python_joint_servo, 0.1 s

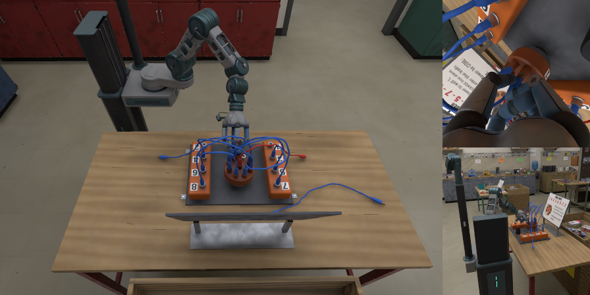R joints 14 21 28 113 40 6 -56, 475 -479 163, -3 -76 -65, 100 3 -9, 9, tips 0 -12 159, -15 0 129, 0 16 158, 23 0 97. Torso joints 569. Base. Camera 419 -1125 990, 0 62 -78, 100 0 0
arm.servo_j([0.237, 0.372, 0.482, 1.966, 0.700, 0.100, -0.977])
arm.gripper.move(0.009)
arm.move_thumb(0.000, -0.012, 0.159)
arm.move_index(-0.015, 0.000, 0.129)
arm.move_middle(0.000, 0.016, 0.158)
arm.move_ring(0.023, 0.000, 0.097)
torso.move(0.569)
base.move(0.000, 0.000, 0.000)

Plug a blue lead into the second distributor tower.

arm.servo_j([0.239, 0.372, 0.491, 1.967, 0.697, 0.094, -0.974])
arm.gripper.move(0.000)
arm.move_thumb(0.000, 0.002, 0.151)
arm.move_index(-0.017, 0.000, 0.127)
arm.move_middle(0.000, -0.003, 0.148)
arm.move_ring(0.023, 0.000, 0.099)
